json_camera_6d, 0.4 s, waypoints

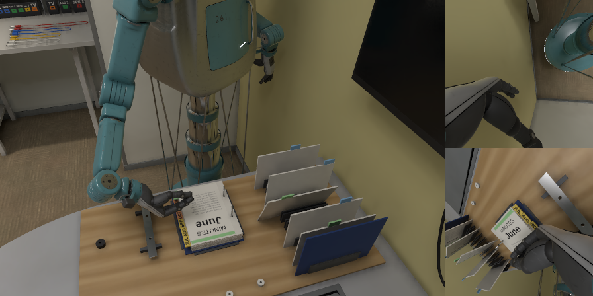R -95 134 930, 94 -26 20, 9 78 62, 0, tips 15 41 124, 21 52 126, 4 53 125. L 138 -332 1455, -54 3 84, -64 -67 -38, 96, tips 15 12 123, 21 -106 124, 4 -106 125. Base. Camera 1592, 2 -75 -66
{"right": {"position": [-0.095, 0.134, 0.930], "rotation": [0.321, 0.566, -0.760, 0.087, 0.781, 0.618], "gripper": 0.000, "thumb": [0.015, 0.041, 0.124], "index": [0.021, 0.052, 0.126], "middle": [0.004, 0.053, 0.125]}, "left": {"position": [0.138, -0.332, 1.455], "rotation": [-0.548, 0.743, -0.385, -0.637, -0.669, -0.384], "gripper": 0.096, "thumb": [0.015, 0.012, 0.123], "index": [0.021, -0.106, 0.124], "middle": [0.004, -0.106, 0.125]}, "base": [0.000, 0.000, 0.000]}

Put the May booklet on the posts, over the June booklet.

{"right": {"position": [-0.019, 0.125, 0.905], "rotation": [0.598, 0.270, -0.755, 0.029, 0.934, 0.356], "gripper": 0.012, "thumb": [0.015, 0.034, 0.124], "index": [0.021, 0.061, 0.126], "middle": [0.004, 0.060, 0.125]}, "left": {"position": [0.138, -0.332, 1.455], "rotation": [-0.548, 0.743, -0.385, -0.637, -0.669, -0.384], "gripper": 0.096, "thumb": [0.015, 0.012, 0.123], "index": [0.021, -0.106, 0.124], "middle": [0.004, -0.106, 0.125]}, "base": [0.000, 0.000, 0.000]}
